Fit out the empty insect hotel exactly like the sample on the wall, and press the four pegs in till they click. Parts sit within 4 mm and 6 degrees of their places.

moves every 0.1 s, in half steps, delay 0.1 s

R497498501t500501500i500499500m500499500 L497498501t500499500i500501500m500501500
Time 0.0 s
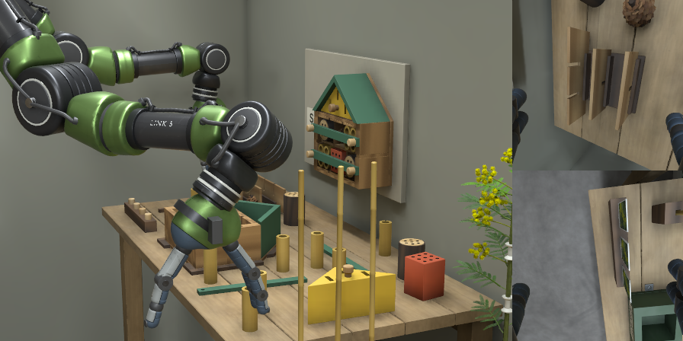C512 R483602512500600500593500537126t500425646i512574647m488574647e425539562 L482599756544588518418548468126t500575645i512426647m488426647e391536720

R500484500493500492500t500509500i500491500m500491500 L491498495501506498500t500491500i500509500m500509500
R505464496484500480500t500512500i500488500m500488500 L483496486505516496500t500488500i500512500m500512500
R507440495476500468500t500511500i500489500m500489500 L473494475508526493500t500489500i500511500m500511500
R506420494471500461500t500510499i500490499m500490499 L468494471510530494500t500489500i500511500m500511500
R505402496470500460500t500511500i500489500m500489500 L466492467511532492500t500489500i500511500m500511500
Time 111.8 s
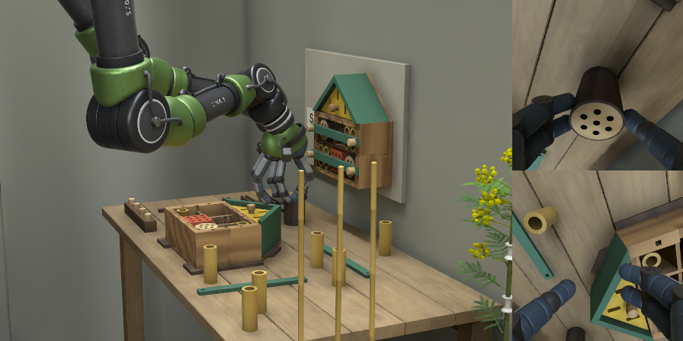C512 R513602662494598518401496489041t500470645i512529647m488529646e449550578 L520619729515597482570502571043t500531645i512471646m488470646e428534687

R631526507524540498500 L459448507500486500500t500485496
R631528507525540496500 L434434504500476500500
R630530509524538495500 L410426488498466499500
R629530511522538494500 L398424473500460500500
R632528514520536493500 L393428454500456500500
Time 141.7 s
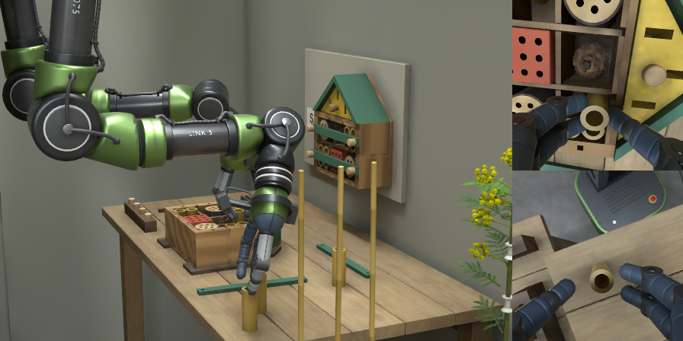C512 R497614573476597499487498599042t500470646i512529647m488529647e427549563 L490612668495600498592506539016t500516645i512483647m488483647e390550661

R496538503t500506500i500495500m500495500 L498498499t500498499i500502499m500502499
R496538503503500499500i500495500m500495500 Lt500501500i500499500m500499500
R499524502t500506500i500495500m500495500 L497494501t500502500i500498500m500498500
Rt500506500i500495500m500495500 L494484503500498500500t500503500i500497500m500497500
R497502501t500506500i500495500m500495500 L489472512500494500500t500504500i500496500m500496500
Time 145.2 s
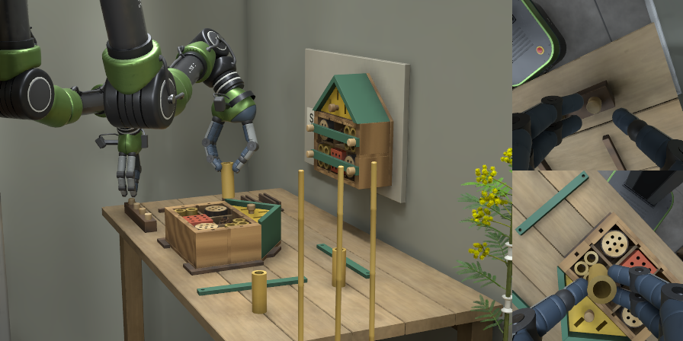C512 R485589666491597476404498527017t500484645i512518646m488518646e451545600 L422621753499600491512509599028t500523645i512478647m488478647e383550663

R499556497
R500530496
R499510497
hold
hold
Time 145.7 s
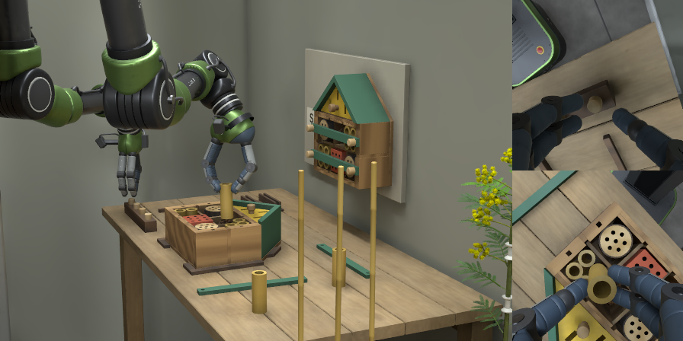C512 R484598666491597477404497527017t500484645i512518646m488518646e451545600 L422621753499600491512509599028t500523645i512478647m488478647e383550663

hold
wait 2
R500498496 L500498496
L501498494
hold
Rt500507498i500493498m500493498
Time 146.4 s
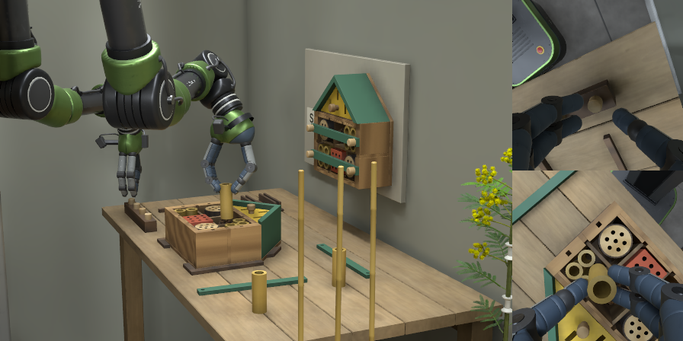C512 R484598666491597477404497527017t500484645i512518646m488518646e451545600 L422621752499600491512509599028t500523645i512478647m488478647e383550663

hold
hold
R499500497503498502500
R497500496507498504500
R498500495509500505500
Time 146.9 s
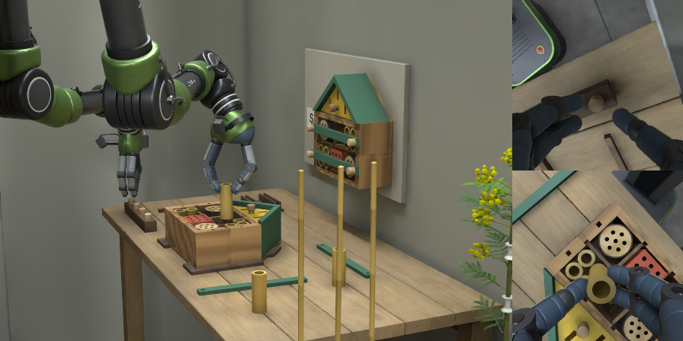C512 R484598666491597478404497526017t500484645i512518646m488518646e451545599 L422621752499600491512509599028t500523645i512478647m488478647e383550663

R498502495507500504500
R499504497
R499508497
R499512497
R500510496 L500498500
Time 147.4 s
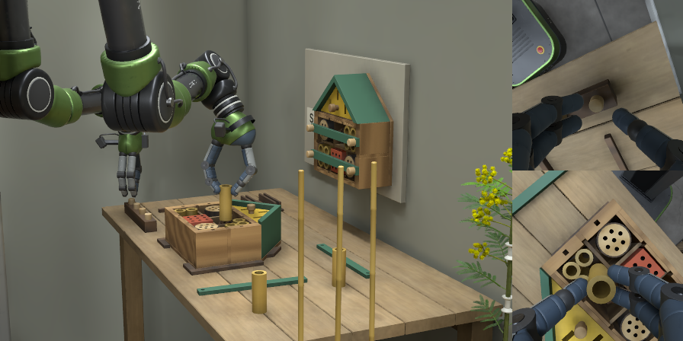C512 R484599666489598481404494526017t500484645i512518646m488518646e451546597 L422621752499600491512509599028t500523645i512478647m488478647e383550663

R503508495
R504504493
R506504494
R504504493
R503506495
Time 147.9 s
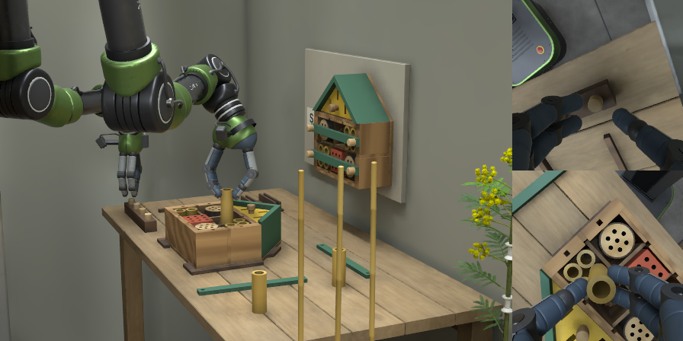C512 R485601665489598481404494526017t500484645i512518646m488518646e451546597 L422621752499600491512509599028t500523645i512478647m488478647e383550663

R500508496
R499508497
R499508497
R499508497
R499506497
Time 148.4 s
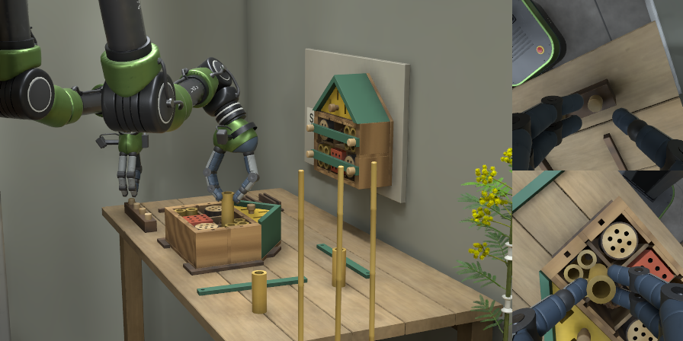C512 R485603665489598481404494526017t500484645i512518646m488518646e451546597 L422621752499600491512509599028t500523645i512478647m488478647e383550663

hold
hold
hold
R499512497
R498526499
R497538498
